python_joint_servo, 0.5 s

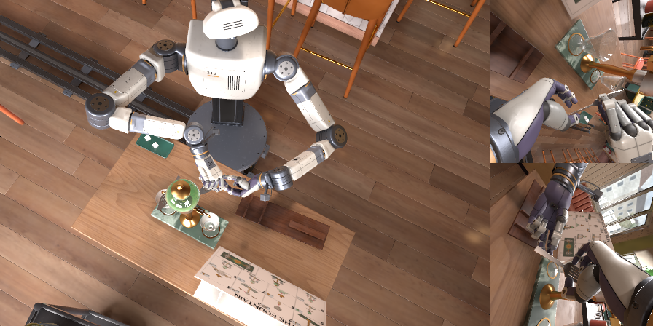R joints 103 34 -101 124 43 -62 48, 529 -19 903, 47 -13 -87, 59 78 20, 17, tips 17 24 106, 18 68 108, 6 44 65, -10 42 57, -22 41 52. L joints 47 42 -43 106 100 -69 103, 492 37 884, -32 -95 -4, -43 11 90, 19, tips 15 -30 124, 24 -64 125, 7 -64 126, -10 -40 66, -21 -39 59. Torso joints 545. Base. Camera 1009 76 2407, -36 2 -93, -7 100 5
right.servo_j([1.803, 0.593, -1.767, 2.161, 0.743, -1.079, 0.833])
right.gripper.move(0.017)
right.move_thumb(0.017, 0.024, 0.106)
right.move_index(0.018, 0.068, 0.108)
right.move_middle(0.006, 0.044, 0.065)
right.move_ring(-0.010, 0.042, 0.057)
right.move_little(-0.022, 0.041, 0.052)
left.servo_j([0.819, 0.730, -0.755, 1.842, 1.747, -1.211, 1.801])
left.gripper.move(0.019)
left.move_thumb(0.015, -0.030, 0.124)
left.move_index(0.024, -0.064, 0.125)
left.move_middle(0.007, -0.064, 0.126)
left.move_ring(-0.010, -0.040, 0.066)
left.move_little(-0.021, -0.039, 0.059)
torso.move(0.545)
base.move(0.000, 0.000, 0.000)

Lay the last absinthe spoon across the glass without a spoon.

right.gripper.move(0.013)
right.move_thumb(0.016, 0.025, 0.105)
right.move_index(0.017, 0.064, 0.106)
right.move_little(-0.021, 0.040, 0.052)
left.servo_j([0.828, 0.714, -0.781, 1.862, 1.721, -1.189, 1.837])
left.gripper.move(0.004)
left.move_thumb(0.015, -0.037, 0.124)
left.move_index(0.024, -0.055, 0.125)
left.move_middle(0.007, -0.053, 0.125)
